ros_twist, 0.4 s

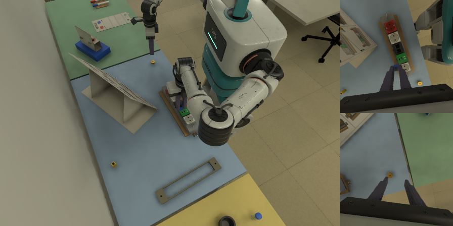R 346 -358 91, 0 0 -100, -19 -98 0, 59. L 301 117 139, 1 1 -100, -100 -2 -1, 17. Base. Camera 490 630 947, -14 -51 -85, -97 25 1

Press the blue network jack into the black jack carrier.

right_twist: {linear: {x: 0.000, y: 0.000, z: 0.000}, angular: {x: 0.00, y: 0.00, z: 0.00}}
right_gripper: {position: 0.059}
left_twist: {linear: {x: -0.044, y: -0.120, z: -0.083}, angular: {x: 0.00, y: 0.00, z: 0.46}}
left_gripper: {position: 0.000}
cmd_vel: {linear: {x: 0.000, y: 0.000}, angular: {z: 0.000}}
